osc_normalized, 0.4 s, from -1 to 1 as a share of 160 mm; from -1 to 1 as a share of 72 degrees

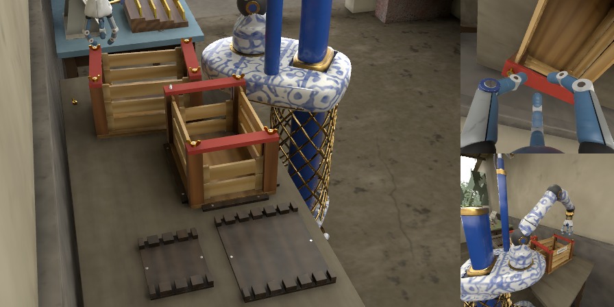R 496 283 1055, 0 0 -100, -48 88 0, 40, tips 0 -28 147, 24 14 147, -24 14 146. Base. Camera -556 1880 1953, 28 -75 -59, -94 -35 0

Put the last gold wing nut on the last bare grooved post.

[0.000, 0.000, 0.000, 0.000, 0.000, 0.000, 0.44, 0.000, 0.000, 0.000, 0.000, 0.000, 0.000, 0.000, 0.000, 0.000, 0.016, 0.000, -0.010]
